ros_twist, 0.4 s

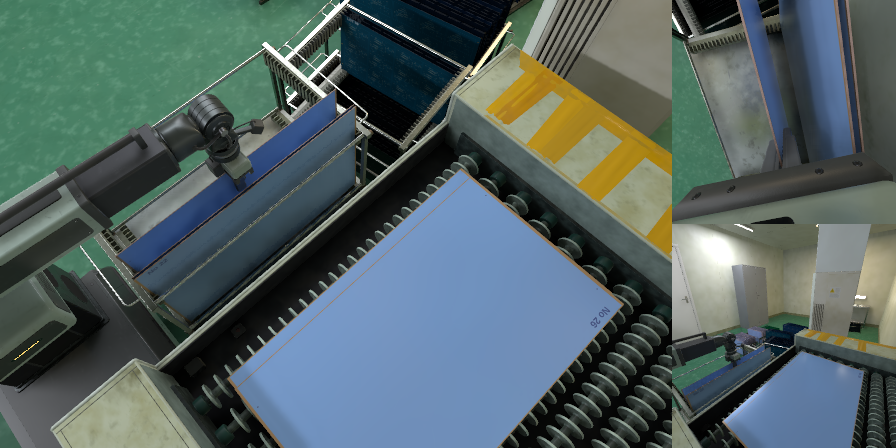R 91 650 737, 0 0 -100, 100 0 0, 2. Camera 663 463 1737, -31 26 -91, 68 73 -2

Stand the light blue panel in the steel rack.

twist: {linear: {x: 0.000, y: 0.001, z: 0.001}, angular: {x: 0.00, y: 0.00, z: 0.00}}
gripper: {position: 0.012}
